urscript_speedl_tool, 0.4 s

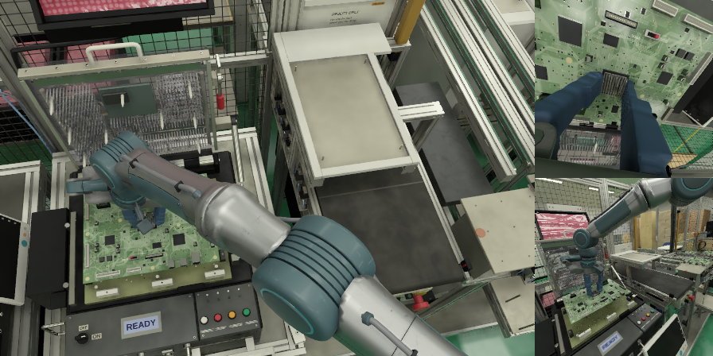R -228 849 374, -11 99 4, -98 -11 -19, 33. Camera 1841, 5 87 49, 100 -5 0

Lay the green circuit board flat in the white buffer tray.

speedl(in_tool([0.001, -0.017, -0.017, 0.00, 0.00, 0.00]), a=5)
rq_move(251)
